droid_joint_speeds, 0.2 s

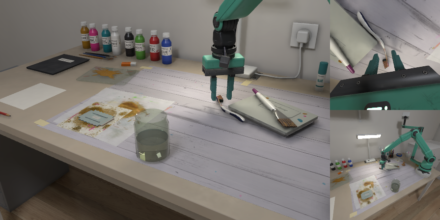R joints 33 40 91 49 18, 437 -279 39, 0 0 -100, 78 63 0, 36. Camera 80 557 448, 50 -74 -45, -84 -54 -3

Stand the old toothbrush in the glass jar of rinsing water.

[0.00, 0.13, 0.01, -0.14, 0.00, 0.67]
